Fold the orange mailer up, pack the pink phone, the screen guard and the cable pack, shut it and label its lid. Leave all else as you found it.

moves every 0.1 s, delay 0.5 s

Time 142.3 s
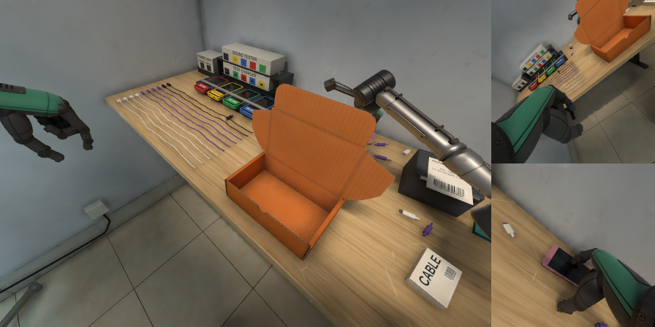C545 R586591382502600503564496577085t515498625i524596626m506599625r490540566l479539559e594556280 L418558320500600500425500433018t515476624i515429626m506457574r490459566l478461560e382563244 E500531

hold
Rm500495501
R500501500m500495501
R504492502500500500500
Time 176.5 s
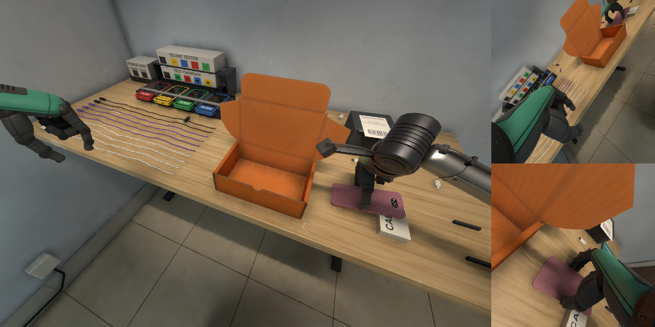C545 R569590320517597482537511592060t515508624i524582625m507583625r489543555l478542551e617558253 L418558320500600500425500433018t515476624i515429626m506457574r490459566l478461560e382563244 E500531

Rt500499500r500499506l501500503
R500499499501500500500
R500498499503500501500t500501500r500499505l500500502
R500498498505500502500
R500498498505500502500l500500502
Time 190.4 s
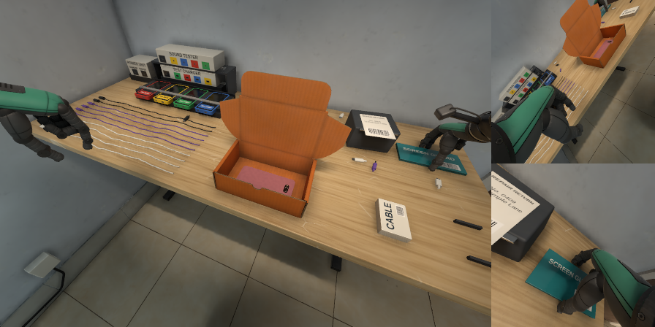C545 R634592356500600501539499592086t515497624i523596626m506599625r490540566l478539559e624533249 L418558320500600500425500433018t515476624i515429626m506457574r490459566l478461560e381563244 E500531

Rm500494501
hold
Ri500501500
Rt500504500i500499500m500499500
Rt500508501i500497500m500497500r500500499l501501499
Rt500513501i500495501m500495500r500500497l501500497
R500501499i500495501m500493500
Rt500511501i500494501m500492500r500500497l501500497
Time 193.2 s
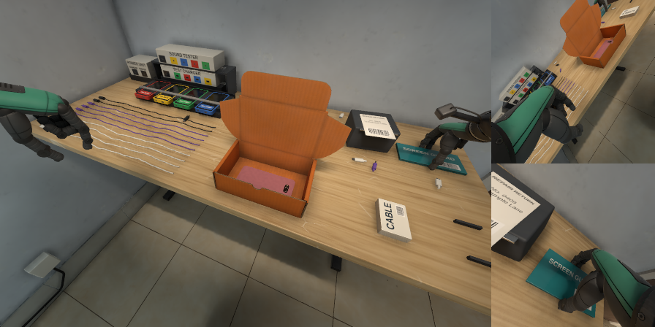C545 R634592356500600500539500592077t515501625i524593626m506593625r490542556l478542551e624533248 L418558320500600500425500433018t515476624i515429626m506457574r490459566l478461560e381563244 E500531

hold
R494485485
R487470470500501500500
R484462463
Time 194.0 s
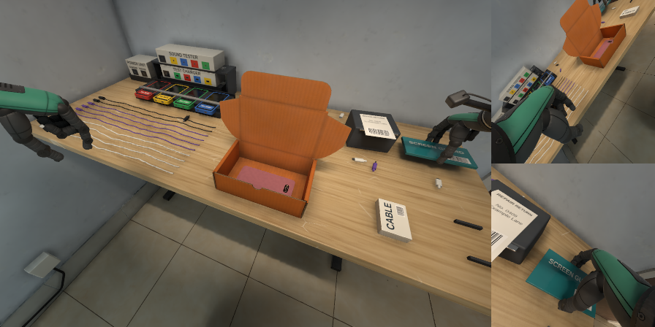C545 R633583353500600500539500592077t515501625i524593626m506593625r490543556l478542551e625531244 L418558320500600500425500433018t515476624i515429626m506457574r490459566l478461560e381562244 E500531

R455492472496502499500
R451497474496502499500
R451499476496502499500
R451501476495502499500
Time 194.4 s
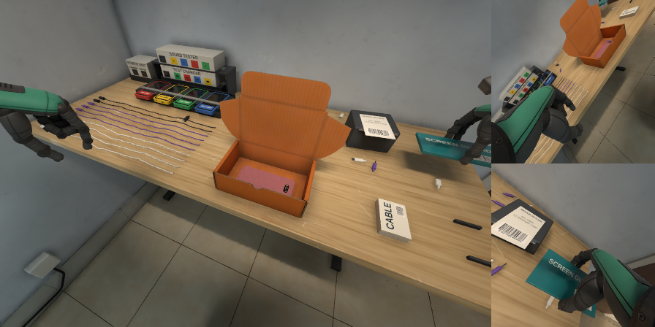C545 R627570340501600501540499592077t515501625i524593626m506593625r490543556l478542551e628531231 L418558320500600500425500433018t515476624i515429626m506457574r490459566l478461560e381563244 E500531

R451500476495502499500
R450500476496503499500
R450501477496503499500e497494525
R449501480496502499500e495490532
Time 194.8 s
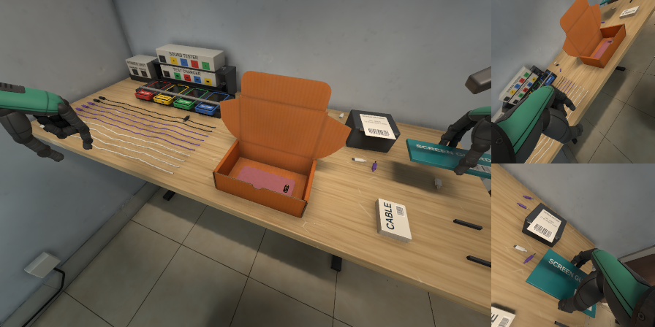C545 R607565326502600496543503590077t515501625i524593626m506593625r490543556l478542551e628531227 L418558320500600500425500433018t515476624i515429626m506457574r490459566l478461560e381563244 E500531

R448500484e491489538
R447500490499501500500
R446500497501501501500
R446499504502501501500
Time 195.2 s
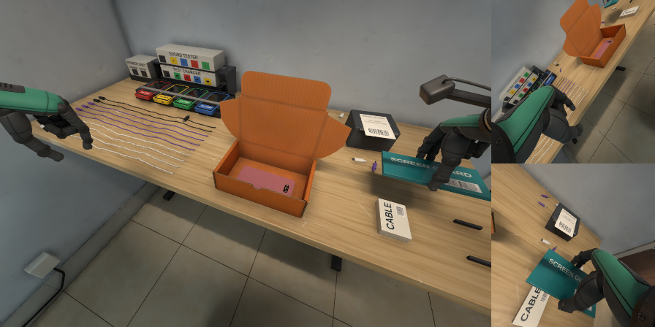C545 R587566315504599490546507588077t515501625i524593626m506593625r490543556l478542551e628530232 L418558320500600500425500433018t515476624i515429626m506457574r490459566l478461560e381563244 E500531

R447500507503500502500
R447500510503499502500e468491546
R448499513503497502500e464491542
R449498517504496502500e462490537
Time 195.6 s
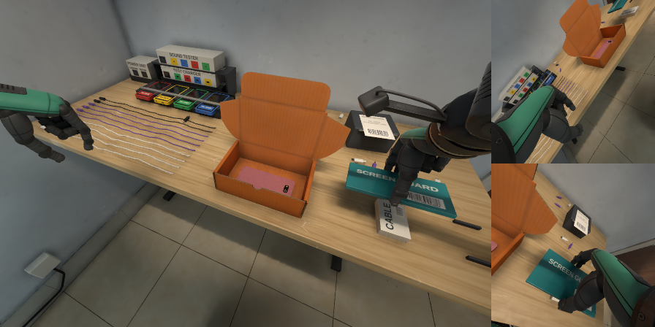C545 R569566309505599487548508587077t515501625i524593626m506593625r490543556l478542551e624526248 L418558320500600500425500433018t515476624i515429626m506457574r490459566l478461560e381563245 E500531

R450500518504496502500e463486531
R451499520504495502500e461486527
R453500522504495502500e464491523
R463508525504495502500
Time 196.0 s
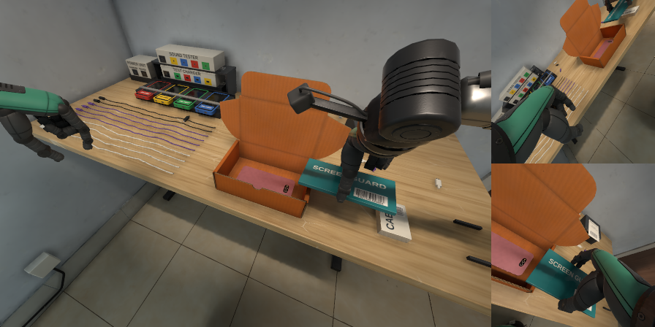C545 R544566311504600491549506587077t515501625i524593626m506593625r490543556l478542551e612523268 L418558320500600500425500433018t515476624i515429626m506457574r490459566l478461560e381563244 E500531

R474515526503496502500
R487513518
hold
hold
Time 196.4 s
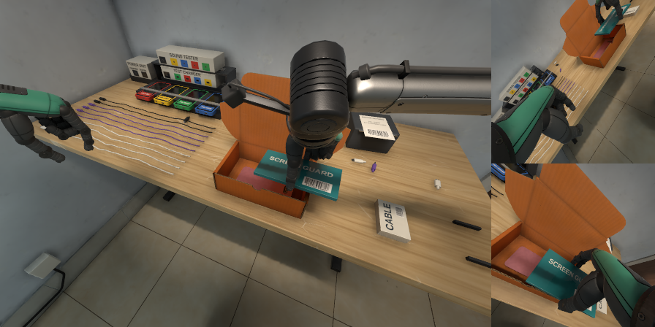C545 R523566319502600496543502590077t515501625i524593626m506593625r490543556l478542551e595518283 L418558320500600500425500433018t515476624i515429626m506457574r490459566l478461560e382563244 E500531

hold
R501500500501500500500
hold
R502508502
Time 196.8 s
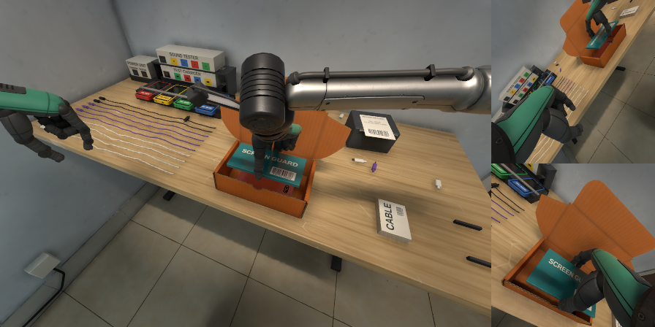C545 R511571328501600500539500592077t515501625i524593626m506593625r490543556l478542551e585519288 L418558320500600500425500433018t515476624i515429626m506457574r490459566l478461560e382563244 E500531

R504523506
R505536507
R503540505e500516502
R501534501
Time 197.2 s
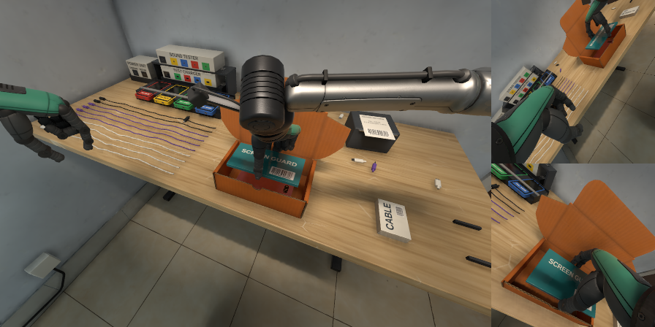C545 R511571329500600500539499592077t515501625i524593626m506593625r490543556l478542551e585519289 L418558320500600500425500433018t515476624i515429626m506457574r490459566l478461560e381563244 E500531

R500523500
R500512499
R500504500
hold
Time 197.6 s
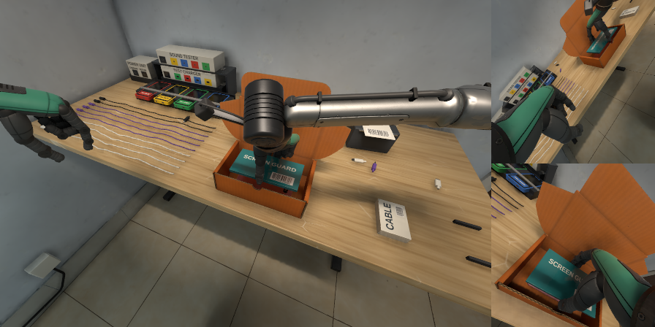C545 R512579331500600501539499592077t515501625i524593626m506593625r490543556l478542551e586523289 L418558320500600500425500433018t515476624i515429626m506457574r490459566l478461560e382563244 E500531

hold
hold
Rt501506500i499498500m500497500
Rt499500500i500499500m500499500
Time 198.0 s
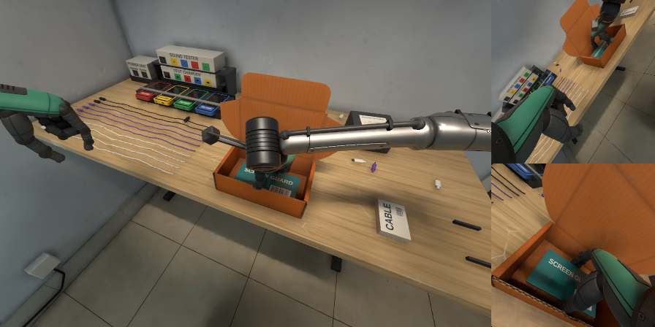C545 R512590331500600501539499592077t515501625i524593626m506593625r490543556l478542551e585528290 L418558320500600500425500433018t515476624i515429626m506457574r490459566l478461560e382563244 E500531

Rt500499500i500501500m500501500
Rt500499500i500502500m500502500
Rt500499500i500502500m500502500
hold
R500490500
R500475499i500499500
R501458495m500502500r500499501l500499501e505480496
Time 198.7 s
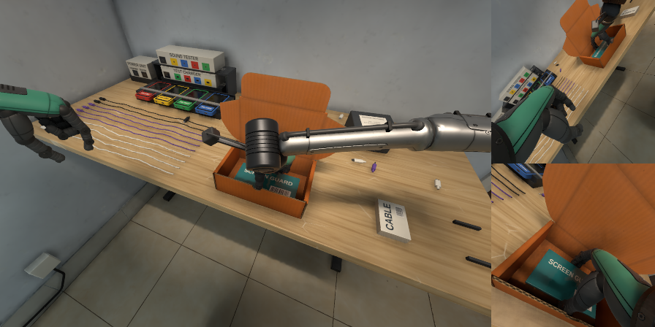C545 R512590331500600501539499592081t515498624i524594626m506594625r490543556l478542551e585528290 L418558320500600500425500433018t515476624i515429626m506457574r490459566l478461560e382563244 E500531

R503446489i500501500r500498504l500499503e508473493
R512448479499499500500t500499500m500502500l500499503
R527461468497499499500i500502500r500498507l501498503
R543479466496498498500t500499500l501499505
R556492473494495498500i500501500r500499504
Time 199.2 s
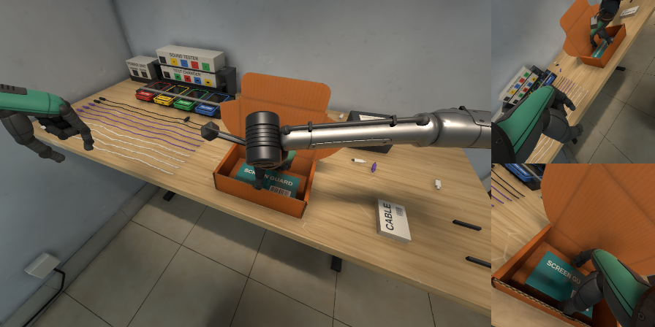C545 R512586331500600501539499592083t515498624i524595626m506595625r490543556l478542551e586526289 L418558320500600500425500433018t515476624i515429626m506457574r490459566l478461560e382563244 E500531

R561500481494488498500r500500502e557511448
R560503486495479499500r500500502l500500502e556515435
R553503489497473501500e550519427
R545503491498470502500e538520428
